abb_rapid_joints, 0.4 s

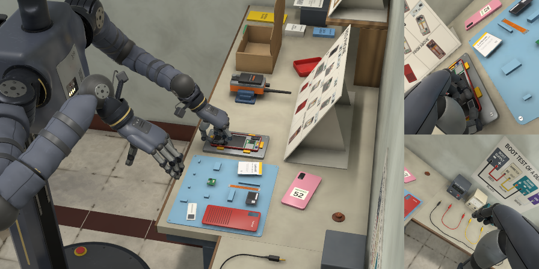R joints 74 73 -44 133 76 -95 54, 430 -281 366, 0 0 -100, 100 0 0, 96, tips 15 -12 123, 21 106 124, 4 106 125, -13 107 122, -28 104 102. L joints 0 44 -26 119 16 -65 40, 444 252 13, 0 0 -100, -100 2 0, 9, tips 18 -30 107, 18 -63 108, 6 -45 64, -10 -42 57, -22 -42 52. Torso joints 746. Base. Camera 841 -1369 1339, -21 76 -61, 97 23 -4
T_ROB_R: MoveAbsJ [73.8,72.5,-44.5,133.5,75.6,-95.1,54.3], vmax, fine, tool0;
T_ROB_R: g_MoveTo 96.0;
T_ROB_R: Set_thumb [14.9,-12.0,123.1];
T_ROB_R: Set_index [21.1,105.6,124.2];
T_ROB_R: Set_middle [3.9,106.3,125.3];
T_ROB_R: Set_ring [-12.5,106.7,121.6];
T_ROB_R: Set_little [-28.2,104.4,102.2];
T_ROB_L: MoveAbsJ [-0.2,44.0,-25.8,118.7,15.5,-65.2,40.5], vmax, fine, tool0;
T_ROB_L: g_MoveTo 9.0;
T_ROB_L: Set_thumb [17.8,-29.6,106.9];
T_ROB_L: Set_index [17.9,-62.6,108.1];
T_ROB_L: Set_middle [6.2,-44.6,64.4];
T_ROB_L: Set_ring [-10.4,-41.6,57.3];
T_ROB_L: Set_little [-21.7,-41.8,52.1];
Set_torso [745.8];
Set_base [0.0,0.0,0.0];

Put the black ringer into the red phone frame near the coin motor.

T_ROB_L: MoveAbsJ [-0.6,44.1,-25.6,118.8,15.5,-64.6,40.6], vmax, fine, tool0;
T_ROB_L: g_MoveTo 9.1;
T_ROB_L: Set_thumb [17.2,-28.7,106.9];
T_ROB_L: Set_index [17.9,-62.6,108.2];
T_ROB_L: Set_middle [6.3,-44.7,64.4];
T_ROB_L: Set_ring [-10.1,-41.5,57.5];
T_ROB_L: Set_little [-20.9,-40.9,52.7];
